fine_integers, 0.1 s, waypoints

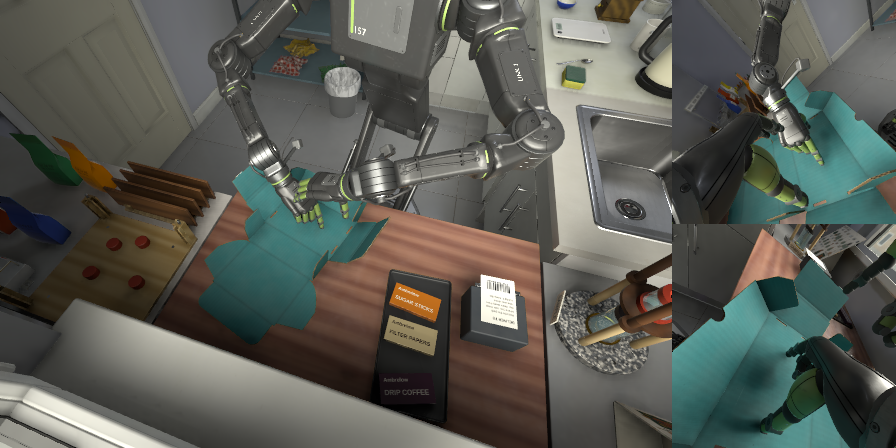R 448 -8 13, 1 1 -100, 11 99 1, 72, tips 15 -14 122, 15 102 125, 6 44 74, -10 40 66, -22 39 60. L 467 74 151, 1 -15 -99, -3 99 -15, 96, tips 16 12 123, 21 -102 125, 4 -106 125, -13 -107 121, -28 -104 102. Base. Camera 851 352 770, -47 -30 -83, -53 85 -1
44789,-846,1306,1660,31290,195,7172,1472,-1372,12166,1543,10249,12472,608,4351,7446,-998,4017,6621,-2166,3888,5973,46679,7360,15118,-429,31265,-2293,9600,1556,1192,12294,2070,-10191,12541,376,-10595,12533,-1267,-10686,12147,-2777,-10443,10211,0,0,0

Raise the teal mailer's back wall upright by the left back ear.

44547,-1116,322,1595,31326,156,5689,1267,-669,12368,1539,9194,12701,608,4445,7432,-1001,4019,6702,-2135,3961,5934,48544,8299,14407,-501,31255,-2371,8701,1456,192,12394,2070,-9891,12541,376,-10095,12533,-1267,-10186,12147,-2777,-10143,10411,26,8,4
